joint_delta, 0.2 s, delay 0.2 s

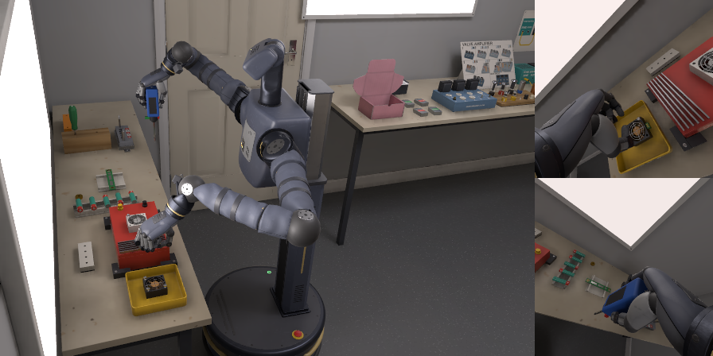R joints 116 60 -74 129 86 -102 72, 421 -225 322, 4 -3 -100, 99 -10 4, 35, tips 17 17 124, 22 67 126, 3 67 126, -12 54 120, -28 60 109. L joints 55 82 -50 124 62 -71 47, 483 361 128, 0 1 -100, -100 -7 0, 9, tips 17 -29 107, 18 -64 108, 6 -43 74, -10 -41 66, -21 -39 60. Torso joints 612. Camera 574 1500 1041, -29 -81 -51, -95 30 7

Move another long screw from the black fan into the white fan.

R501499500498500499499485t501541486i498475491m502484494r500499499 L420588453466497669468501i500500500m500500500r500500500l499500500
